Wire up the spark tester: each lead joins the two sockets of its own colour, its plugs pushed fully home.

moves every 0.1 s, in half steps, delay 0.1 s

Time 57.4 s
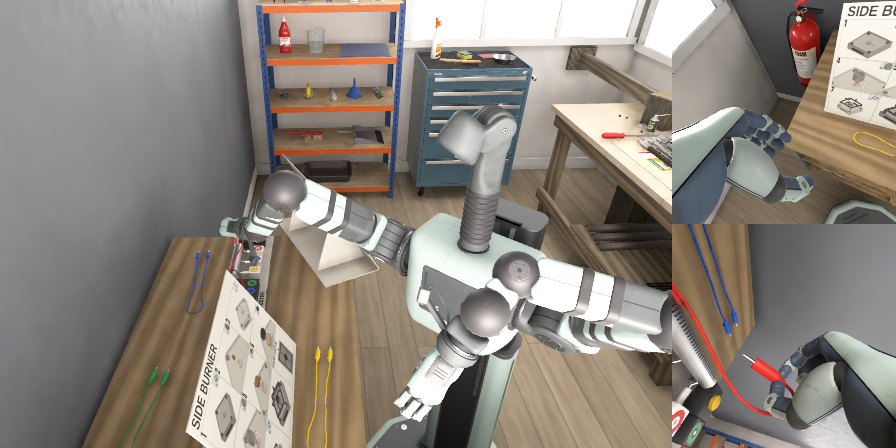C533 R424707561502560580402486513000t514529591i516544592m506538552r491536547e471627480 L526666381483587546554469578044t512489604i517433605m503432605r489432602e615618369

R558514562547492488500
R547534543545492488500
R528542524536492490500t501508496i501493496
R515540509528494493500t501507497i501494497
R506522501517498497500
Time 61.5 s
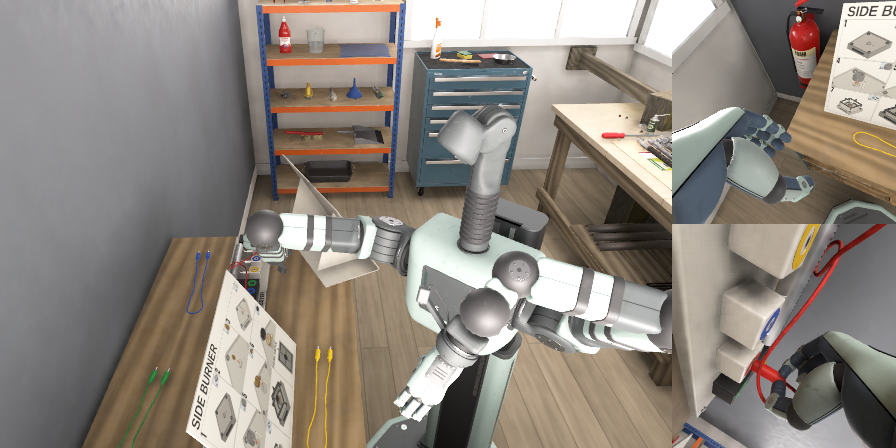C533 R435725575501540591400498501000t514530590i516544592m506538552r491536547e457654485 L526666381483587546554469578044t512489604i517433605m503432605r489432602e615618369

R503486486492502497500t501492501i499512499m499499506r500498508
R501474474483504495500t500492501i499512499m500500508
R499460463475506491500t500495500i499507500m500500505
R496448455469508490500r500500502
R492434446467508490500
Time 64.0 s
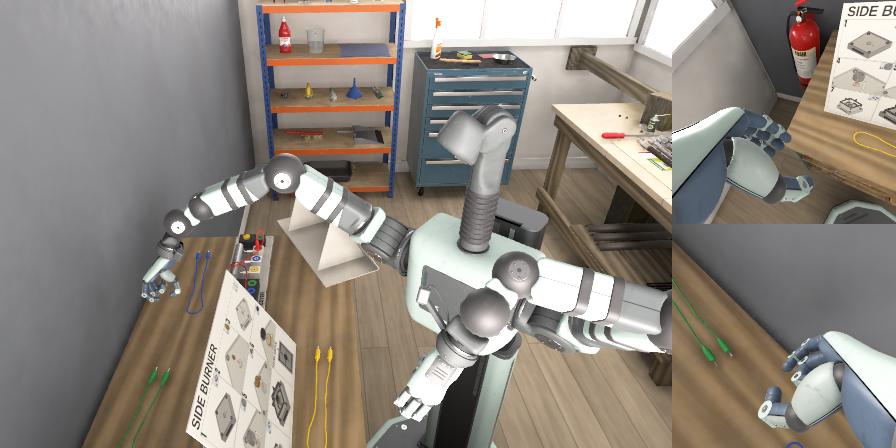C533 R390705478526593472404522484012t515522590i514557591m505536562r491534556e470626501 L526666381483587546554469578044t512489604i517433605m503432605r489432602e615618369

R469566435465498514500
R476576445466496516500
R484582454469496515500
R492578466473498513500
R499570473480500510500
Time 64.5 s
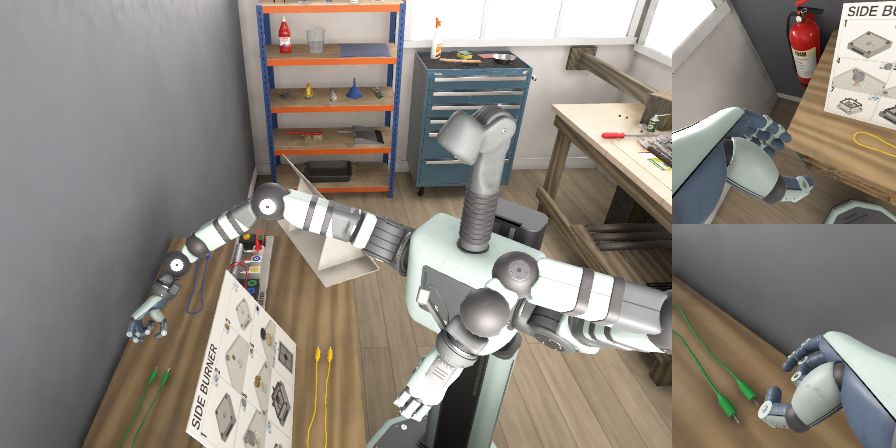C533 R382725461517582445403505477012t515522590i514557591m505536562r491534556e460647505 L526666381483587546554469578044t512489604i517433605m503432605r489432602e615618369

R503552482489500506500
R506536487
R506518491
hold
hold
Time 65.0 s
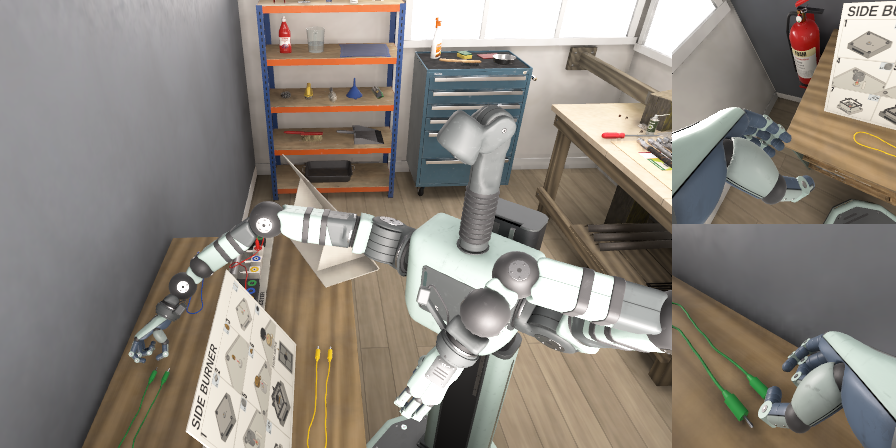C533 R382735457514578440403500477012t515522590i514557591m505536562r491534556e457660505 L526666381483587546554469578044t512489604i517433605m503432605r489432602e615618369

hold
R505512483
R507524465502502500500
R508528469
R507526483
R505522497
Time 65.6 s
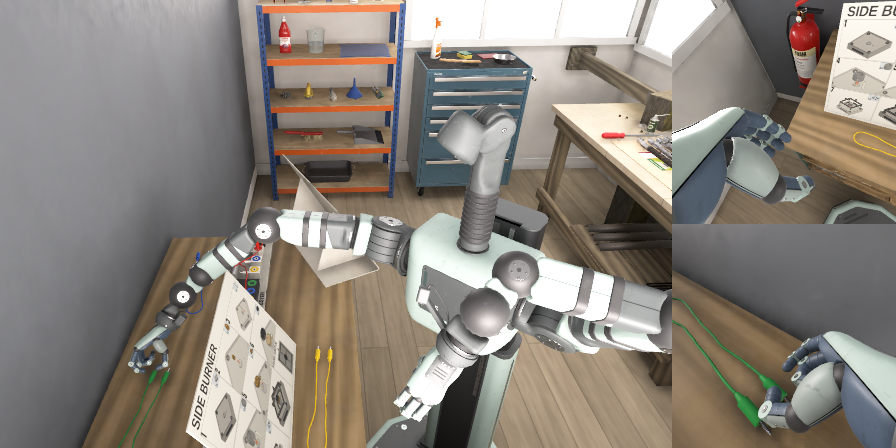C533 R383740452514579440403500478012t515522590i514557591m505536562r491534556e456663501 L526666381483587546554469578044t512489604i517433605m503432605r489432602e615618369

R502518500
R506516501t499500500
hold
Rt496499501
hold
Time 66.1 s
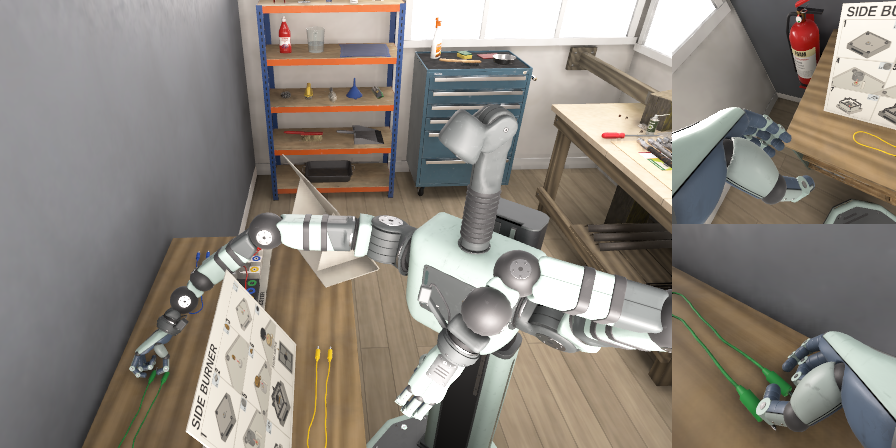C533 R383742452514579440402500478012t517522590i514557591m505536562r491534556e456666500 L526666381483587546554469578044t512489604i517433605m503432605r489432602e614618369

Rt495499501
R506510499t497502501i500498501
R506508499t498505500i501496500
R504504499i501495500
Rt498504500i500495500
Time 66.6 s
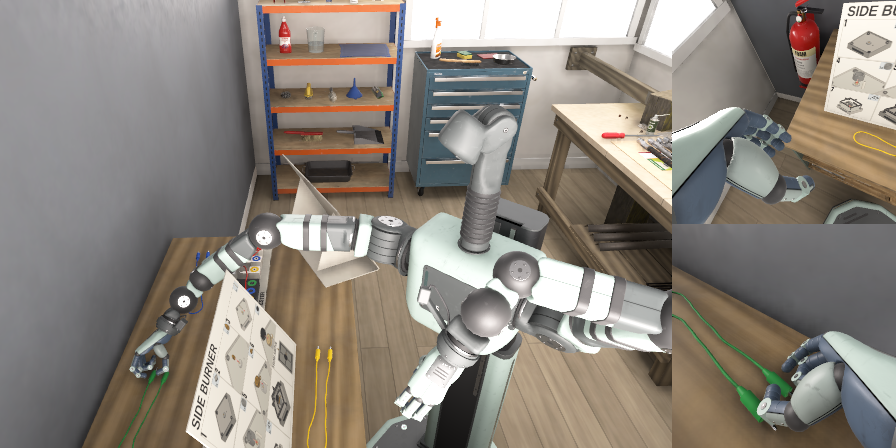C533 R383742452514579440403501478010t516523591i514556592m505536562r491534556e456666500 L526666381483587546554469578044t512489604i517433605m503432605r489432602e614618369

Ri500495500
Ri501495500
R507502497t499502500i501495500
R507494497t499502500i500495500
R504484499i500499500
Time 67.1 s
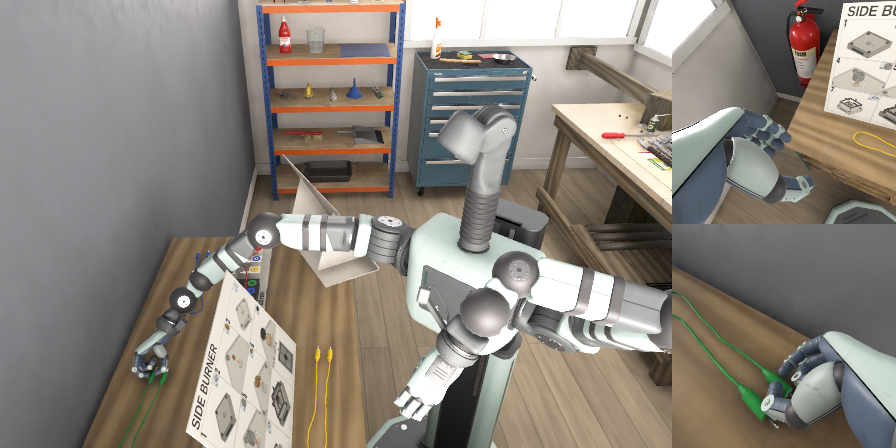C533 R383742452514579440403500478002t515527590i516548592m505536562r491534556e456666500 L526666381483587546554469578044t512489604i517433605m503432605r489432602e615618369

R504470499t500502499i500498498
R504466501t501504497i501495496m500500498r500500498
R504476503t501506496i501493495m500500497
Rt501507496i501493496r500500497
Rt501508497i501492497m500500497
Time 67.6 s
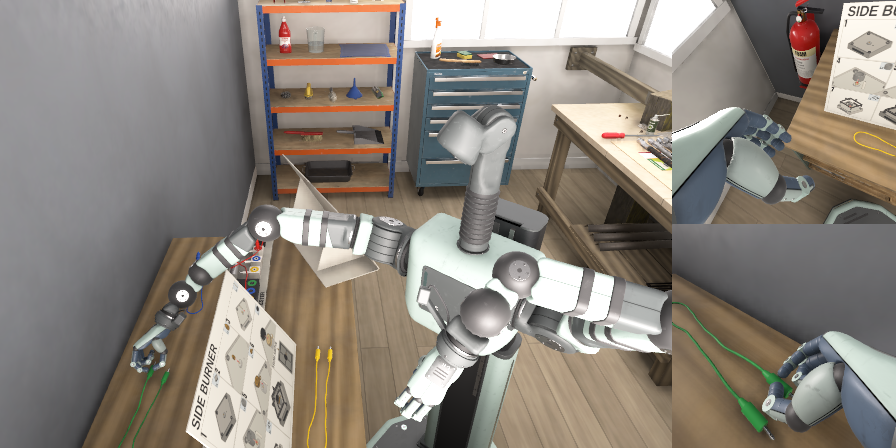C533 R383737452514579440402500478002t515527590i515547591m505536561r491534554e456660501 L526666381483587546554469578044t512489604i517433605m503432605r489432602e615618369

Rr500500498
R502496509500502500500t501508496m500500497r500500498
R501492529502504500500r500500498
R496488554506508501500
R491486580508512501500i502493495m500500497r500501498
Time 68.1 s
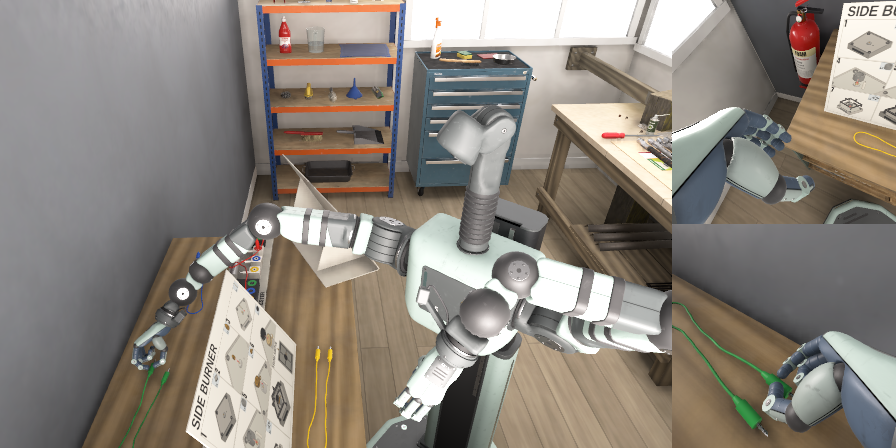C533 R382737454513579441402500479002t515527591i515547593m505536556r491534551e456659503 L526666381483587547554469578044t512489604i517433605m503432605r489432602e615618369

R491488594510514502500
R492492600510514500500
R490492598510514500500m500501499r500501498
R488496599510514502500
R488498599510514502500
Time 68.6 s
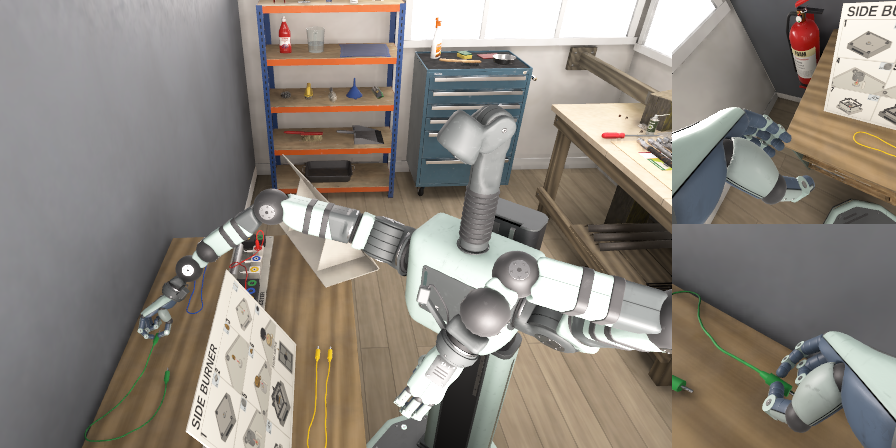C533 R379735479505584447400501492002t514527590i517547592m505537554r491535549e459655512 L526666381483587546554469578044t512489604i517433605m503432605r489432602e615618369

R490500598510514502500
R490502598510512502500
R490508598508510501500
R490516590504508501500
R491520572502504500500
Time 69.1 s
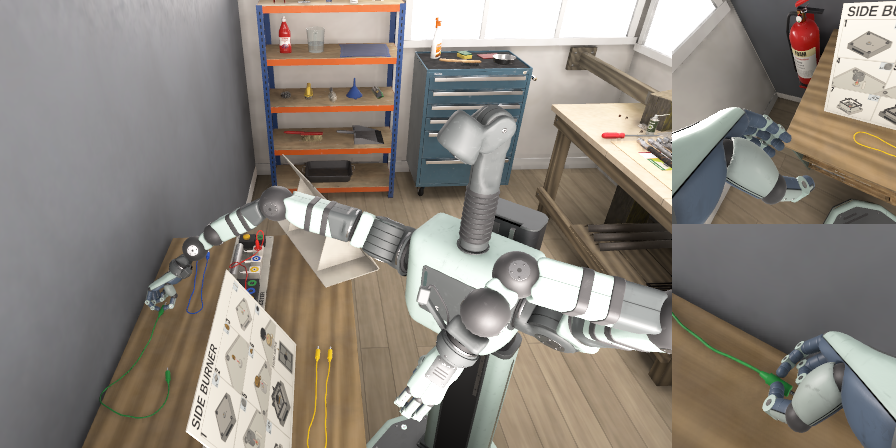C533 R375736506498589454400500503002t514527590i517547592m505537553r491536547e461659521 L526666381483587547554469578044t512489604i517433605m503432605r489432602e615618369

R494522552
R499520526
R504516513
R506508503
Rt502508497i500492496
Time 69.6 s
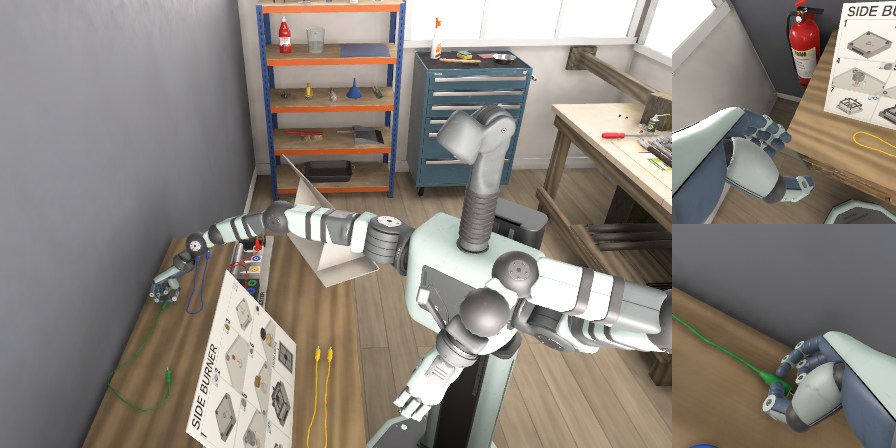C533 R373742519498589455400500505002t514528590i517546592m505537553r491536547e463673526 L526666381483587546554469578044t512489604i517433605m503432605r489432602e615618368

Rt502505499i500496499
Rt500501500m500500501r500500501
R504496499i500501501m500500502
R505484497t499497501i499506502m500499504r500499503
R506470489500498500500t499492502i498512502m500500505r500498506
